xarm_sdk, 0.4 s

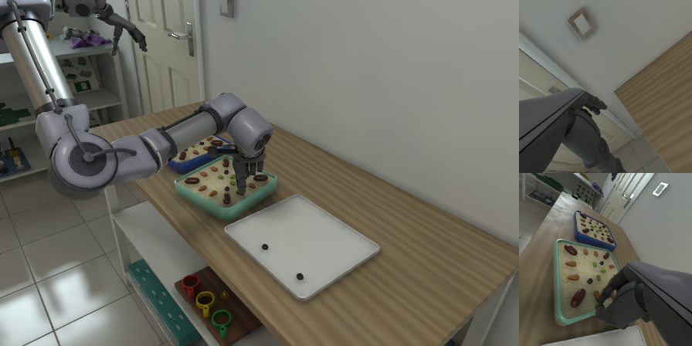R 406 -367 84, 1 -1 -100, 51 86 0, 0, tips 15 36 125, 21 56 126, 5 43 71, -11 40 63, -27 38 57. L 454 443 250, 0 0 -100, -100 0 0, 96, tips 15 12 123, 26 -105 124, 5 -106 125, -16 -106 122, -40 -102 103. Base. Camera -62 -1054 613, 52 69 -51, 80 -60 1
right.set_servo_cartesian([405.7, -366.8, 83.5, -179.8, 0.5, 149.3])
right.set_gripper_position(0)
right.move_thumb(15.0, 35.7, 124.7)
right.move_index(21.2, 56.1, 126.1)
right.move_middle(5.0, 43.5, 71.0)
right.move_ring(-11.4, 40.0, 63.0)
right.move_little(-27.1, 37.6, 56.7)
left.set_servo_cartesian([453.5, 443.1, 250.4, 180.0, 0.0, -90.1])
left.set_gripper_position(850)
left.move_thumb(15.0, 12.0, 123.1)
left.move_index(25.9, -105.4, 124.4)
left.move_middle(5.0, -106.2, 125.3)
left.move_ring(-16.1, -106.3, 121.7)
left.move_little(-39.7, -102.0, 103.2)
base.move(0.0, 0.0, 0.0)

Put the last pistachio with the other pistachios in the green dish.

right.set_servo_cartesian([405.2, -290.1, 77.6, -179.9, 0.1, 167.3])
right.move_thumb(15.0, 38.8, 124.5)
right.move_index(21.2, 52.0, 124.7)
right.move_middle(5.0, 43.4, 71.4)
right.move_ring(-11.3, 40.0, 63.5)
right.move_little(-27.0, 37.6, 57.1)
left.set_servo_cartesian([453.9, 443.0, 250.7, 180.0, 0.0, -90.1])
